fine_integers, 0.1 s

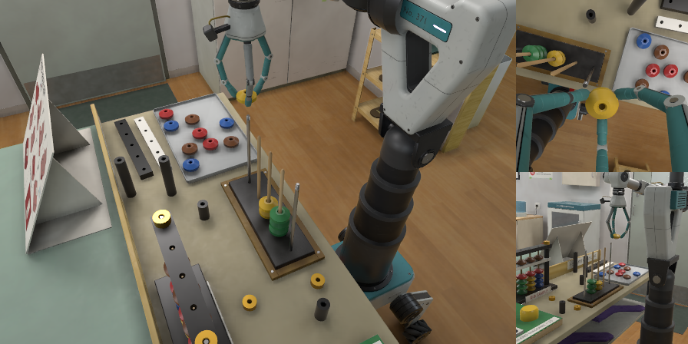R 324 -201 273, 0 0 -100, -27 -96 0, 39, tips 0 -26 198, 22 13 199, -23 13 199. Base. Camera 607 465 765, -30 -63 -71, -91 42 0
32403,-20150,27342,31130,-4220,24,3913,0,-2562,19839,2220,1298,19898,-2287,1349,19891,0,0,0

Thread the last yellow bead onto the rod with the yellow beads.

32916,-12814,27735,30791,-6247,5,2418,0,-1375,19513,565,333,19335,-695,380,19330,8,-20,2
